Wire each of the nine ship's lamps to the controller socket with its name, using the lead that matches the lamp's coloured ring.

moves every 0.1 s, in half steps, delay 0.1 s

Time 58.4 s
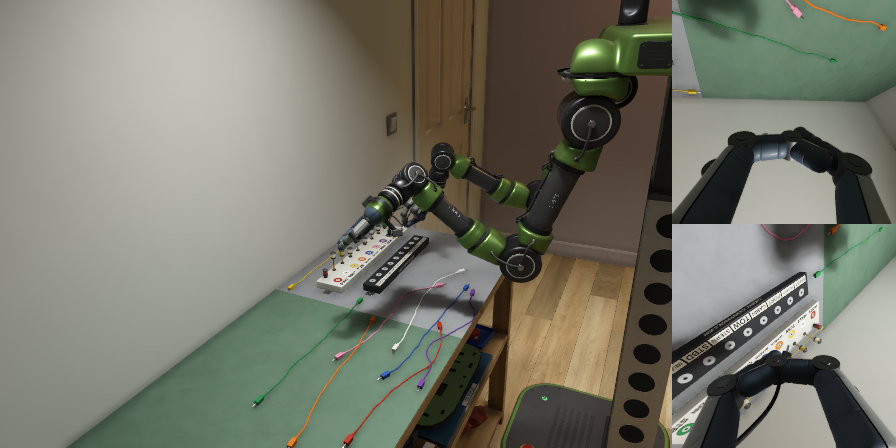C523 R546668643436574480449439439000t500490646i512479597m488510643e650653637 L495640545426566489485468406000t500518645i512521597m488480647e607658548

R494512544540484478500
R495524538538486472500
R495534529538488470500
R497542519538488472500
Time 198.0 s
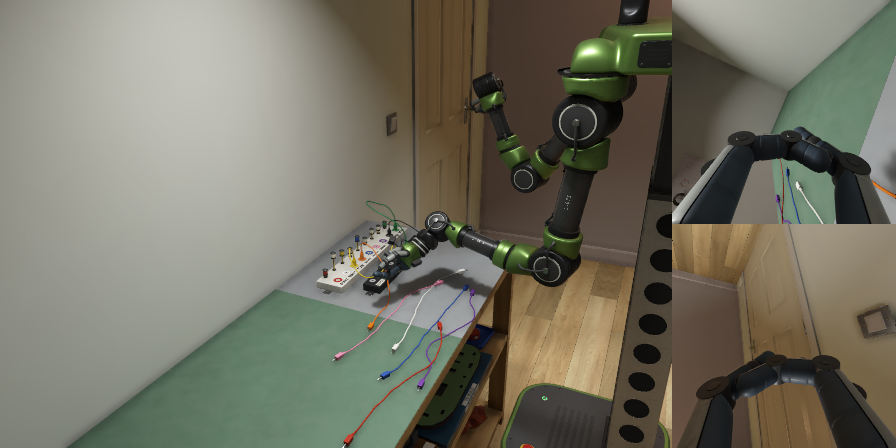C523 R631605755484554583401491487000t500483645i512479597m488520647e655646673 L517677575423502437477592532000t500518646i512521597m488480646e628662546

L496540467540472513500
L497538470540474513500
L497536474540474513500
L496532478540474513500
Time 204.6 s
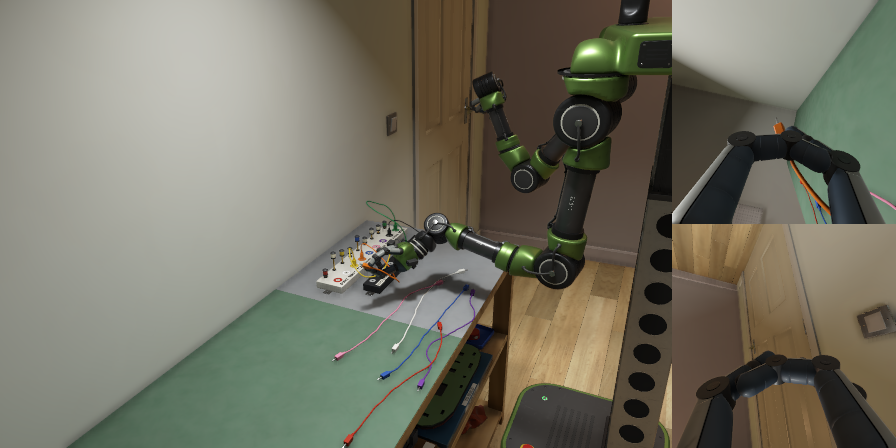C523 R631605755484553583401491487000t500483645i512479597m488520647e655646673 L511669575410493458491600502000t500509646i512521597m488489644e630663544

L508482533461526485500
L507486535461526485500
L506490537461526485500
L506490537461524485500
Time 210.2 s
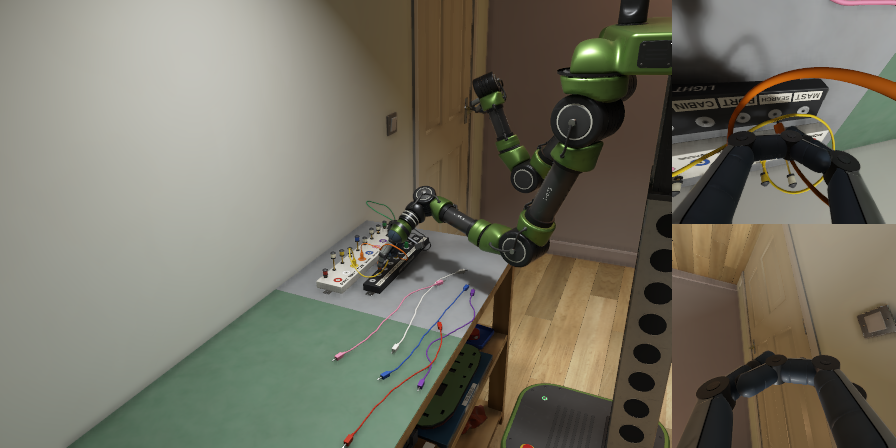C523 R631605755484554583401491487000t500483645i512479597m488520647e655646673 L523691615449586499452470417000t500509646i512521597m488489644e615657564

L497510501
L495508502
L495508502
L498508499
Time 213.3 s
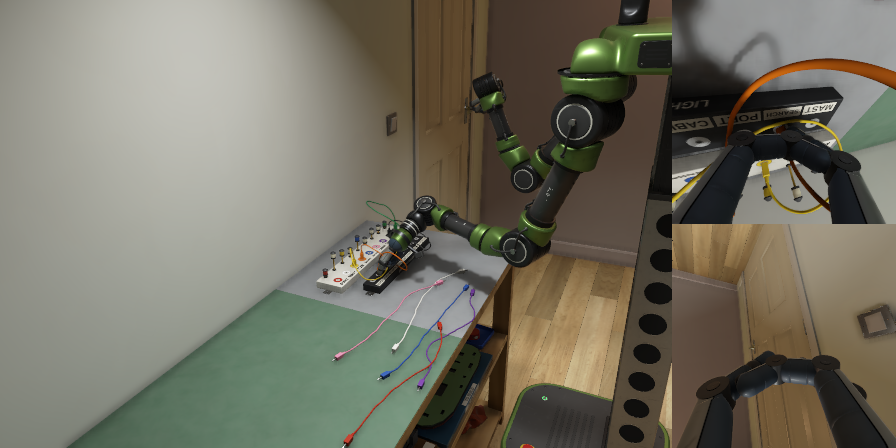C523 R631605755484554583401491487000t500483645i512479597m488520647e655646673 L522697616447585499453470417000t500510646i512521597m488490644e615658564

L502492496
hold
hold
Lt500505499m500497499
Lt500512499m500492498
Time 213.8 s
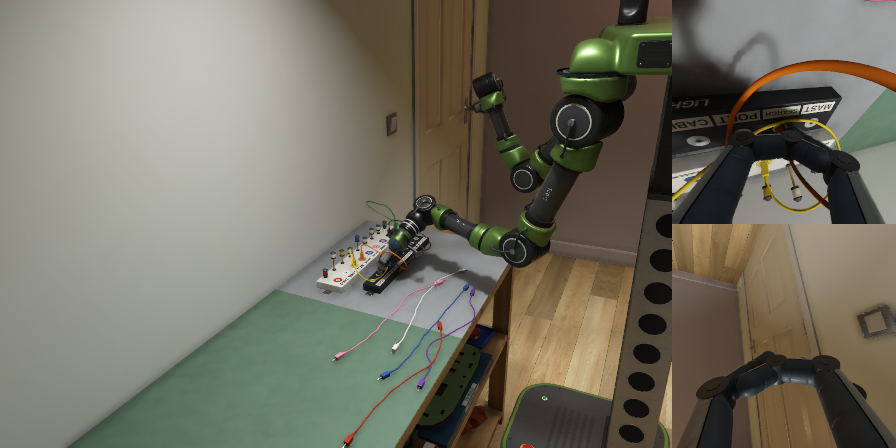C523 R631605755484554583401491487000t500483645i512479597m488520647e655646673 L522697616447585499453470417000t500510646i512521597m488489644e615657564

Lt500510497m500492498
Lt500510499m500491498
Lt500502501m500494502
Lt500498502m500498504
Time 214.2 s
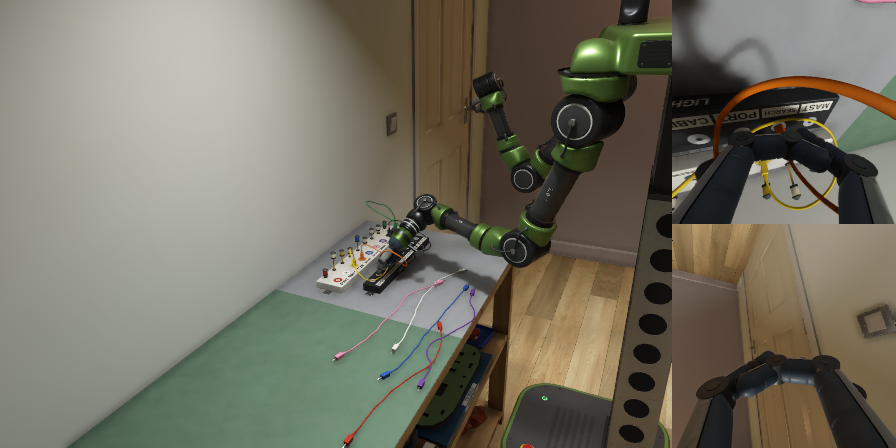C523 R631605755484554583401491487000t500483645i512479597m488520647e655646673 L522696616447585499453469417004t500522645i512521597m488480642e615657564

Lt500496501m500502503
Lm500502502
hold
Lm500500501
hold
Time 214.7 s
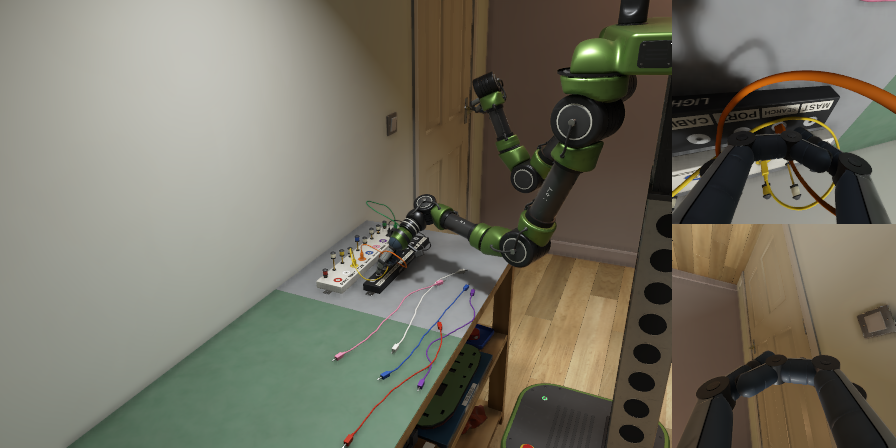C523 R631605755484554583401491487000t500483645i512479597m488520647e655646673 L522696616447585499453469417000t500518646i512521597m488480646e615657564

hold
L511490496
L520482496503500499500
L525470499514500494500
L526464502527500487500
L523458503538500483500
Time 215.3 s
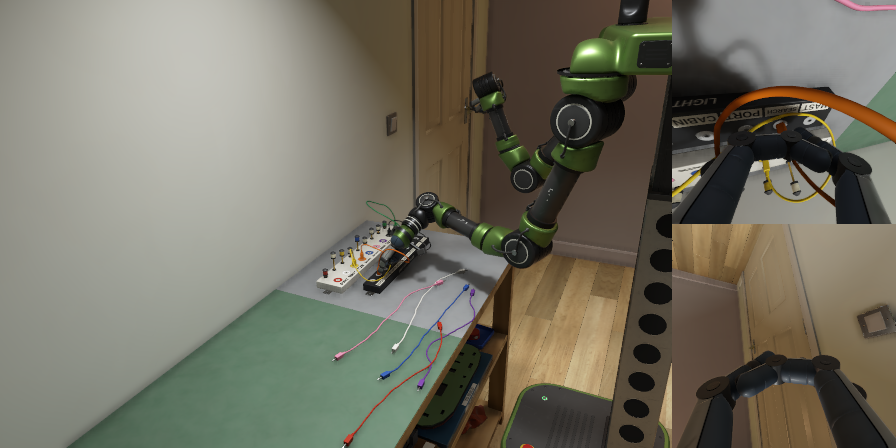C523 R631605755484554583401491487000t500483645i512479597m488520647e655646673 L525693616449586502452474416000t500518646i512521597m488480646e617658562

L522454504541500480500
L520450505544500479500
L518448504545500478500
L517448506545500478500
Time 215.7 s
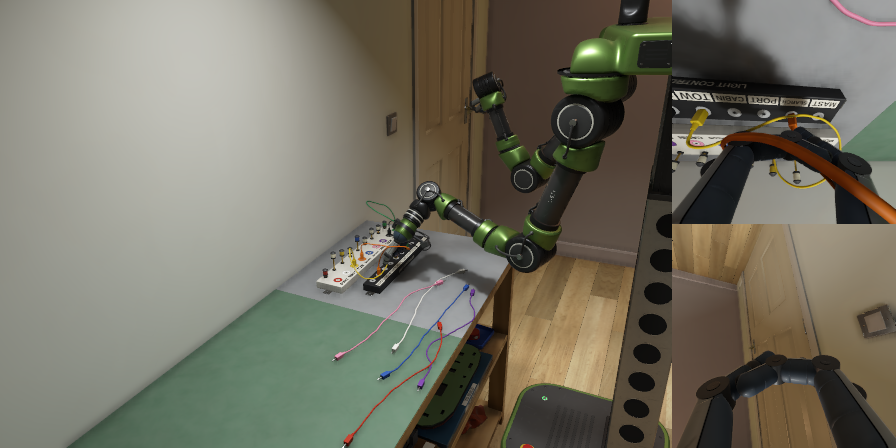C523 R631605755484554583401491487000t500483645i512479597m488520647e655646673 L529685618460588525451503413000t500518646i512521597m488480646e617659559

L515446505545500478500
L515446505544500479500
L513446504543500481500
L511460501531500487500
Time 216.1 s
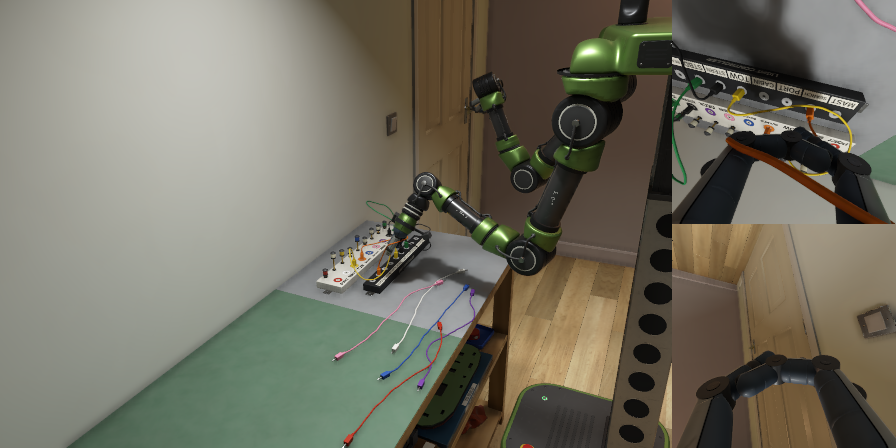C523 R631605755484554583401491487000t500483645i512479597m488520647e655646673 L531678619469584544453527416000t500517645i512521597m488480646e616660556

L508474497
hold
L505488494
hold
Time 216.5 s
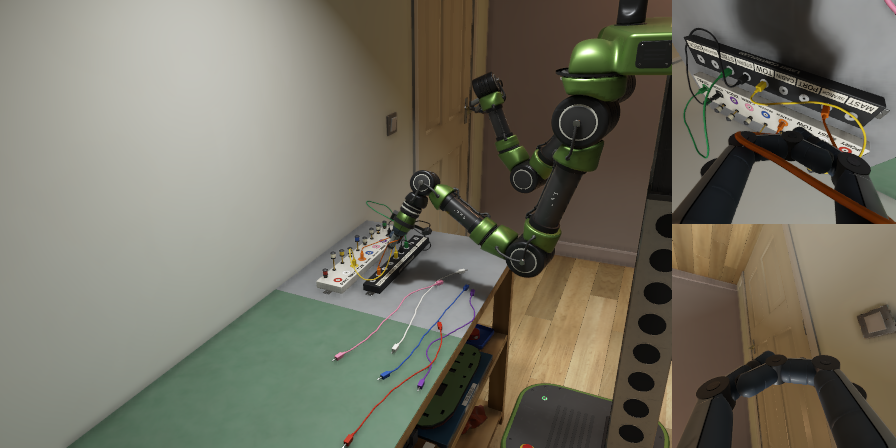C523 R631605755484554583401491487000t500483645i512479597m488520647e655646673 L532674620474580554454539420000t500517645i512522597m488480646e616660555

hold
hold
hold
hold
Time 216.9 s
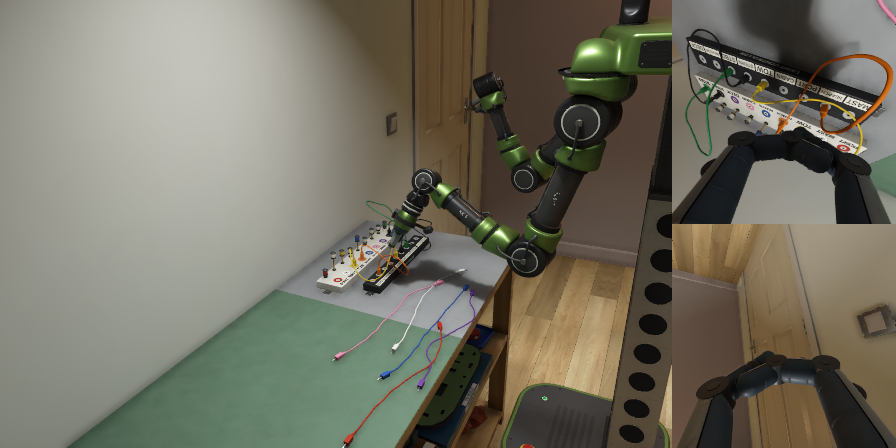C523 R631605755484554583401491487000t500483645i512479597m488520647e655646673 L532674620473580553454538420000t500518646i512521597m488480646e616660555

hold
hold
hold
hold
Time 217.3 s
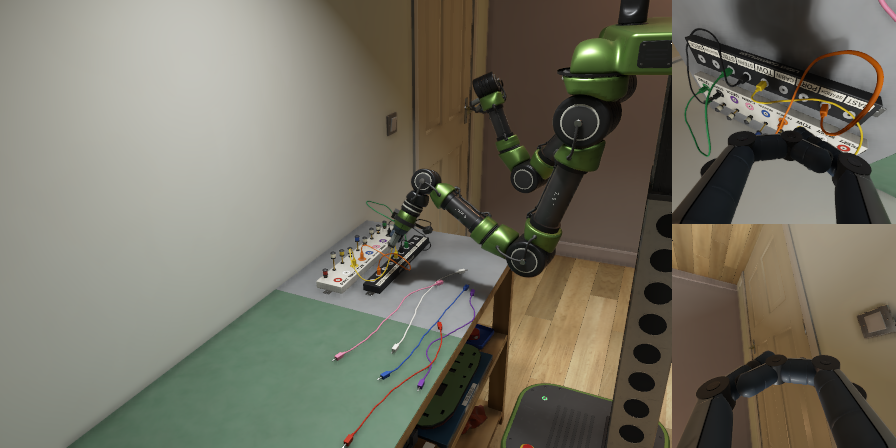C523 R631605755484553583401491487000t500483645i512479597m488520647e655646673 L532674620473580553454538420000t500518646i512521597m488480646e616660555

L501482498
L501462498502498501500
L502440496508490502500
L503430490515480501500
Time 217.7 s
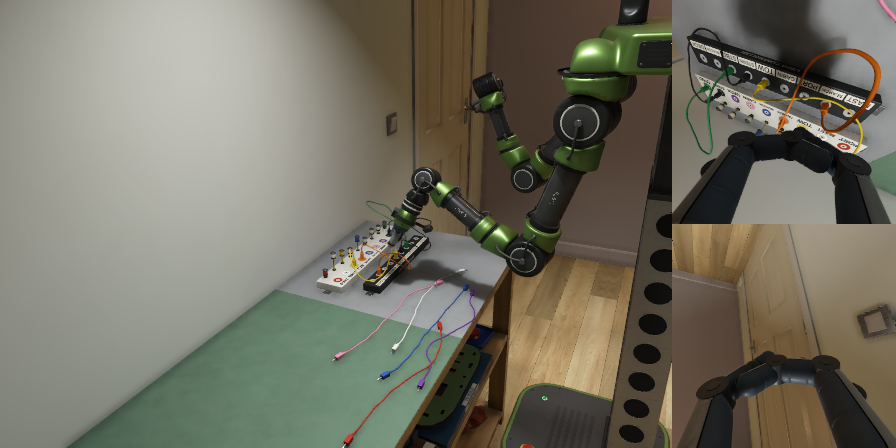C523 R631605755484554583401491487000t500483645i512479597m488520647e655646673 L532670620472580553454538419000t500518646i512521597m488480646e615659556

L503438468524472501500
L502456443530466499500
L501480422534464499500
L501492413534462499500
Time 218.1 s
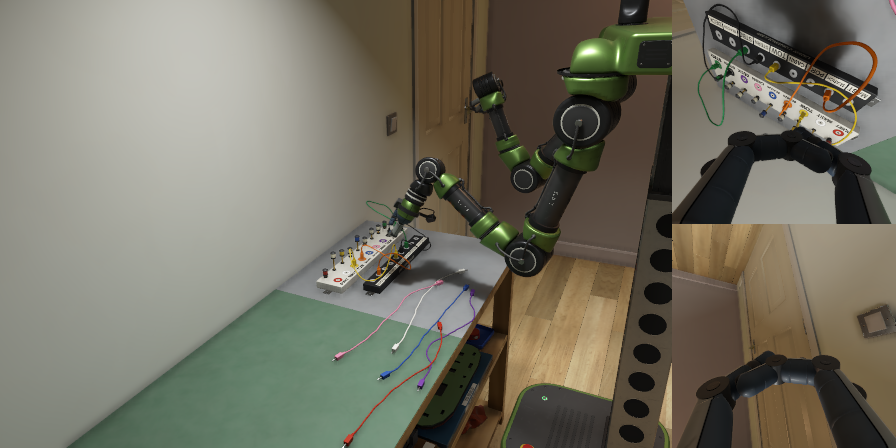C523 R631605755484554583401491487000t500483645i512479597m488520647e655646673 L532661615463572558467549419000t500518646i512521597m488480646e617660552

L501502409533462501500
L503504410533460501500
L502504411531460500500
L501504413532460498500
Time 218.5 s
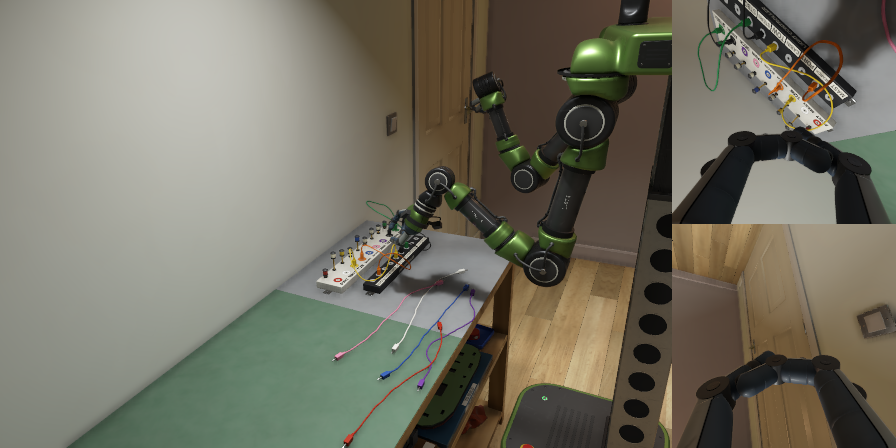C523 R631605755484553583401491487000t500483645i512479597m488520647e655646673 L532661600450561562484564425000t500518646i512521597m488480646e628663544

L501504413532462498500
L503506414532462498500
L502504416532460498500
L502504416532460498500
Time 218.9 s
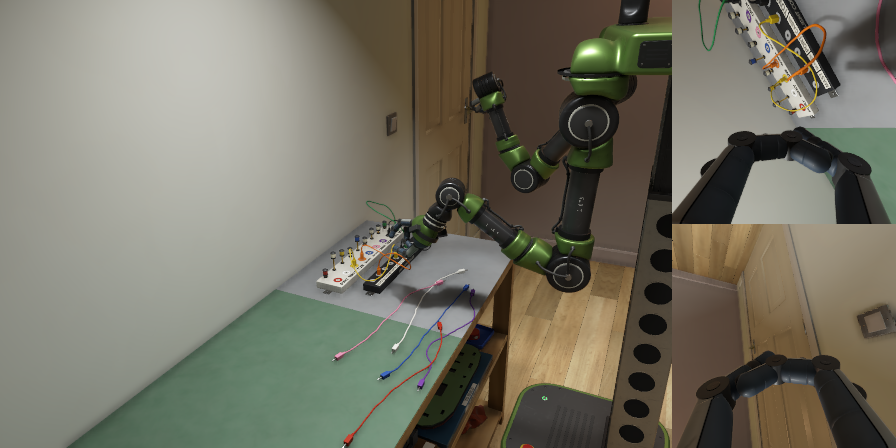C523 R631605755484553583401491487000t500483645i512479597m488520647e655646673 L531662586437550560501577436000t500518646i512521597m488480646e638663539

L501504418532460498500
L503504419532460498500
L502504420532460498500
L502504420532460498500
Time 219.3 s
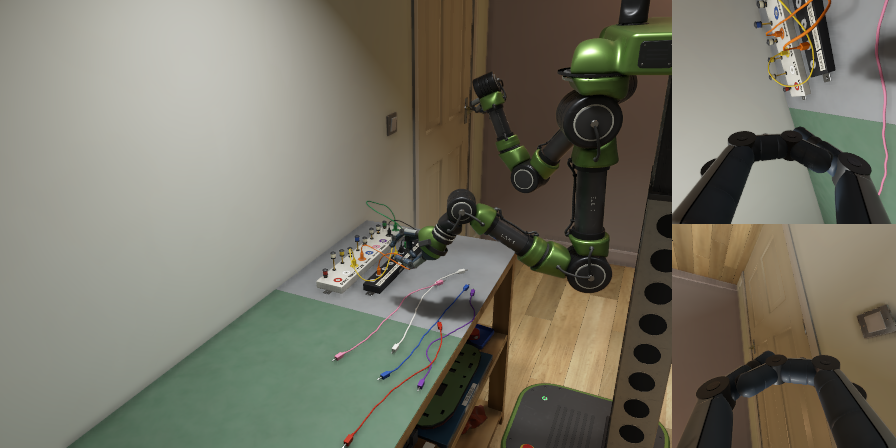C523 R631605755484553583401491487000t500483645i512479597m488520647e655646673 L531662573425541552515587453000t500518646i512521597m488480646e648662538

L502504420532460498500
L502504420532460498500
L501504422532460498500
L501504422532460498500
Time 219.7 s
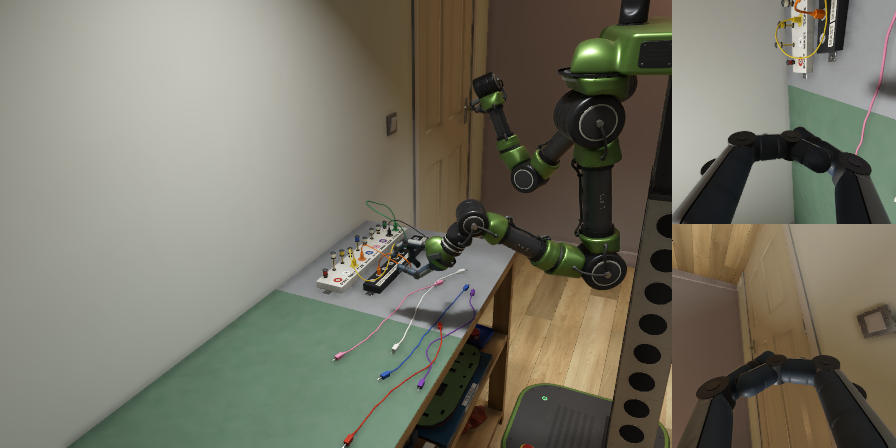C523 R631605755484553583401491487000t500483645i512479597m488520647e655646673 L531663559415533541524594474000t500518646i512521597m488480646e654661540

L500502424532460498500
L500504424532460498500
L500502424532462498500
L500502424532462498500
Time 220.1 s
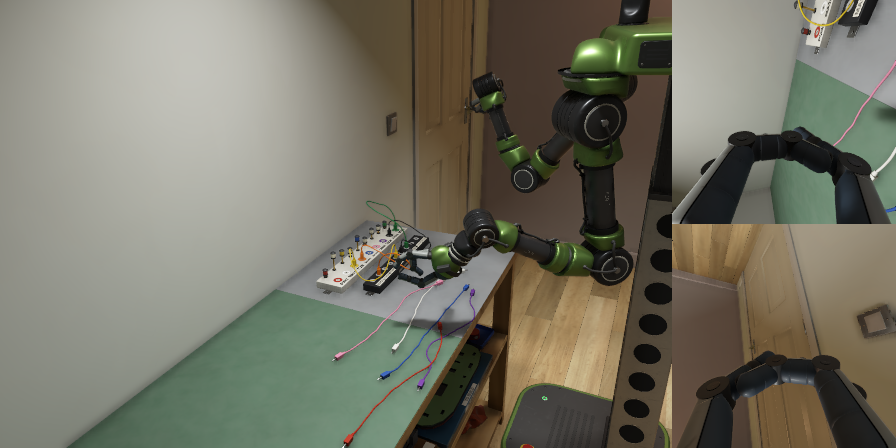C523 R631605755484553583401491487000t500483645i512479597m488520647e655646673 L530663547408528526528596498000t500518646i512521597m488480646e658660543

L502502425532462498500
L501504427532460498500
L500510428533460496500
L500516433533460496500
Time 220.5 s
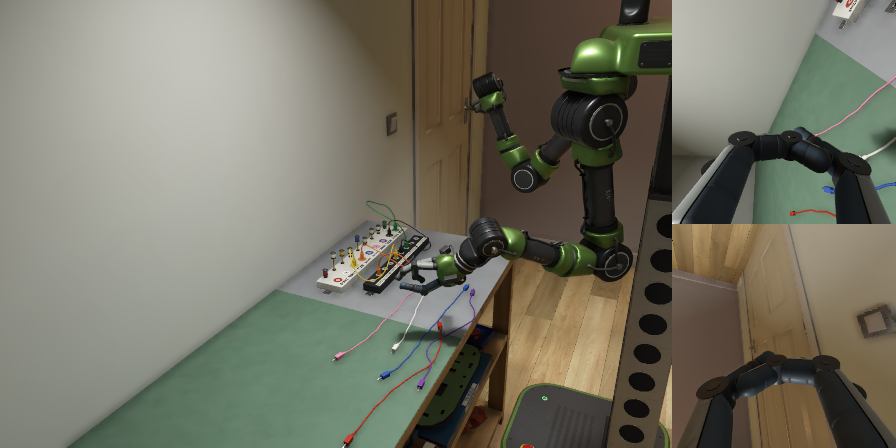C523 R631605755484553583401491487000t500483645i512479597m488520647e655646673 L530664534404525511527594522000t500518646i512521597m488480646e658660546

L499530439533462496500
L500542446532462498500
L500550451532462498500
L501554453532462498500
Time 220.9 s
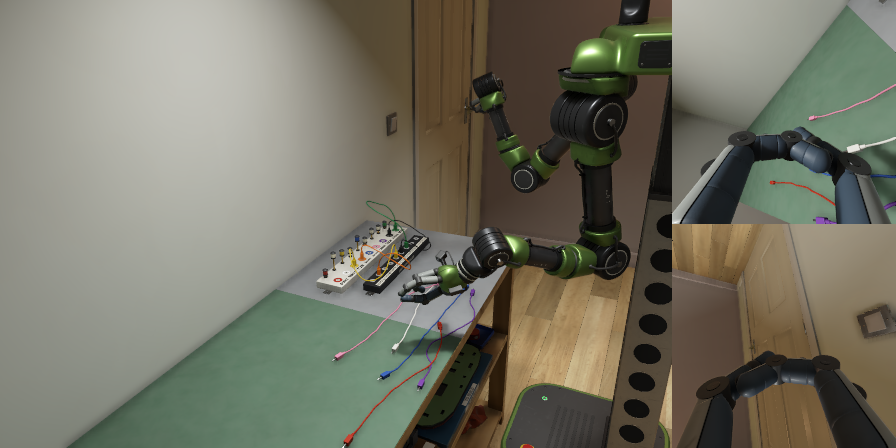C523 R631605755484553583401491487000t500483645i512479597m488520647e655646673 L530669524404527495522587544000t500518646i512521597m488480646e658660548

L500554455534460499500
L500556455534460499500
L499554457534462499500
L501554458535462497500
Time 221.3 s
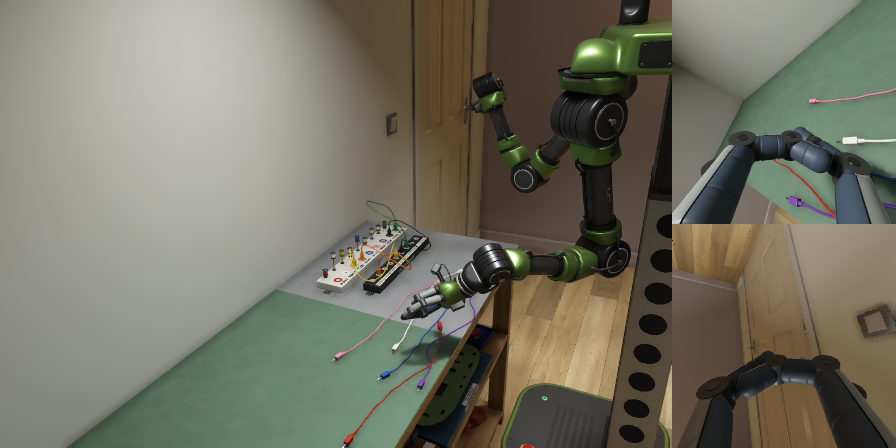C523 R631605755484554583401491487000t500483645i512479597m488520647e655646673 L530678517407530479510576564000t500518646i512521597m488480646e659659549

L498550463535462497500
L496548471534462499500
L492542480534464499500
L491538487536464500500
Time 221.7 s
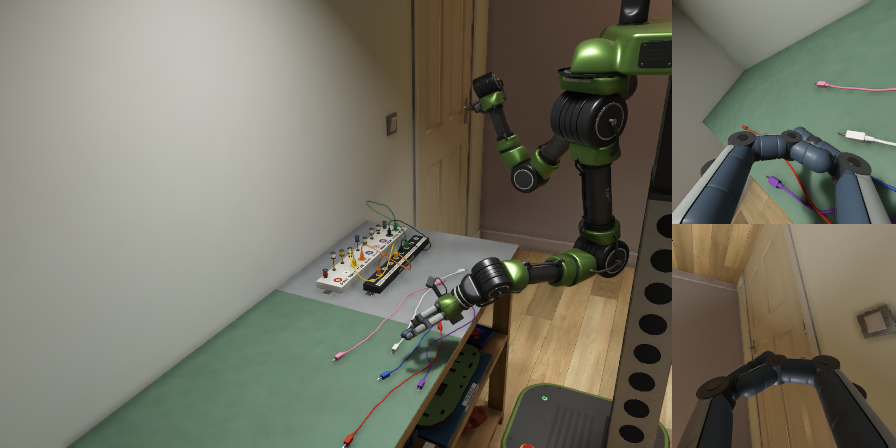C523 R631605755484554583401491487000t500483645i512479597m488520647e655646673 L529687510414537464493561579000t500518646i512521597m488480646e658660549

L489534490536464500500
L490530493535462502500
L491524496535464502500
L496520496533466501500
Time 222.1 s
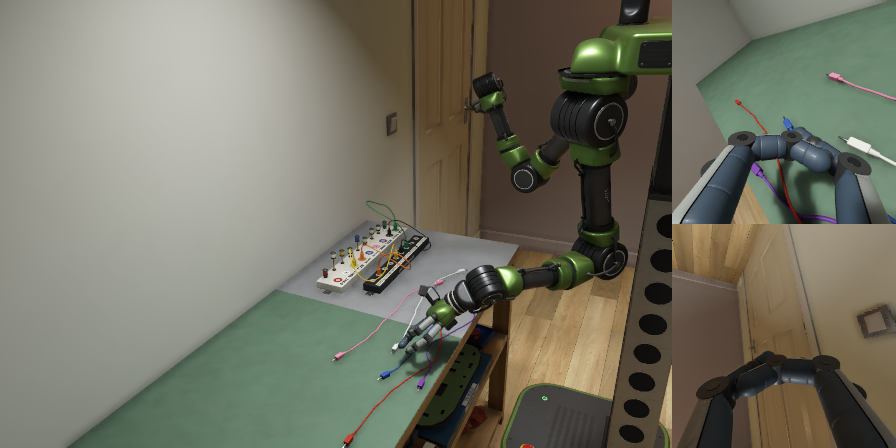C523 R631605755484553583401491487000t500483645i512479597m488520647e655646673 L527692509421544456478546586000t500518646i512521597m488480646e656660547

L497512496524476501500
L499506497
hold
hold
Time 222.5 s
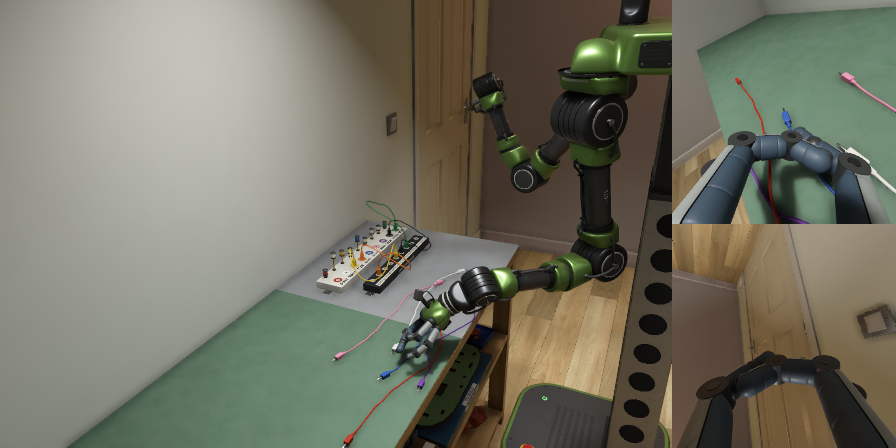C523 R631605755484553583401491487000t500483645i512479597m488520647e655646673 L527695508427550452466534588000t500518646i512521597m488480646e655661546

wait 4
L502500501
hold
hold
hold
L473510482
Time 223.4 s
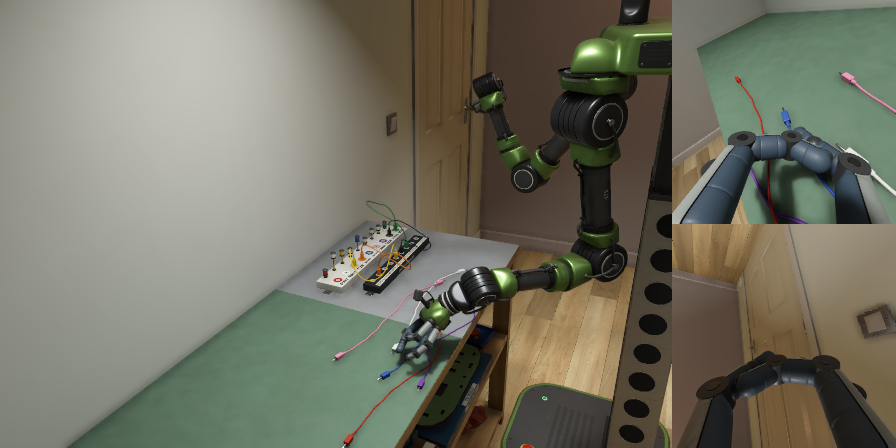C523 R631605755484553583401491487000t500483645i512479597m488520647e655646673 L527695509427550452466534588000t500518646i512521597m488480646e655661546

L446520469
L435528461
L443532467
L464530478
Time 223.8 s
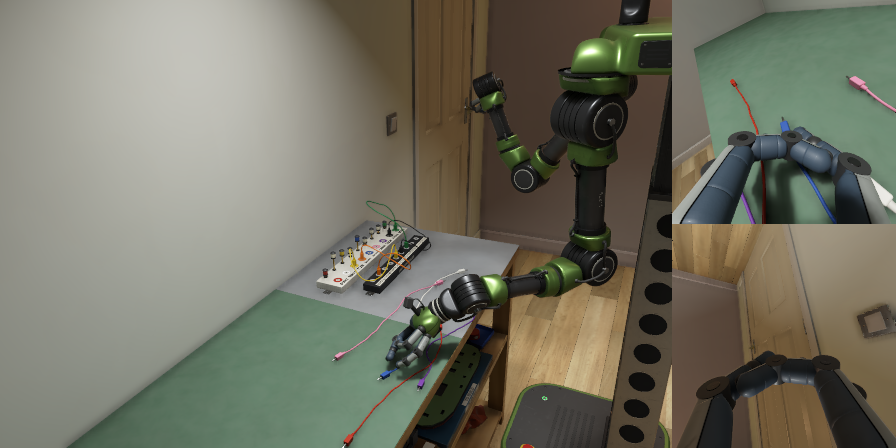C523 R631605755484554583401491487000t500483645i512479597m488520647e655646673 L517700503427550452466534588000t500518646i512521597m488480646e646662543

L481528488
L496526496
L501522498
hold
